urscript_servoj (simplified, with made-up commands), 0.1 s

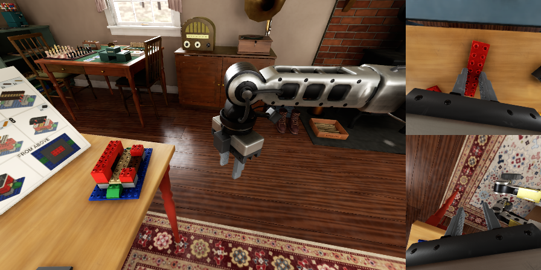R joints 96 49 -92 120 -85 90 -33, 370 -166 88, 0 1 -100, -97 -25 0, 38. L joints 83 106 -98 42 -77 82 -12, 92 780 31, 1 0 -100, 80 -60 0, 25. Torso joints 298. Base. Camera 123 -25 403, 76 -22 -62, -28 -96 0
right: servoj([1.6749, 0.8520, -1.5976, 2.1011, -1.4825, 1.5773, -0.5736])
right: rq_move(166)
left: servoj([1.4479, 1.8495, -1.7083, 0.7344, -1.3522, 1.4226, -0.2053])
left: rq_move(196)
set_torso([0.298])
set_base([0.000, 0.000, 0.0000])

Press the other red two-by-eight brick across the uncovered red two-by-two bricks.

right: servoj([1.6755, 0.8543, -1.5967, 2.1023, -1.4815, 1.5776, -0.5745])
left: servoj([1.4031, 1.8961, -1.6120, 0.8520, -1.4007, 1.4612, -0.1265])
left: rq_move(220)
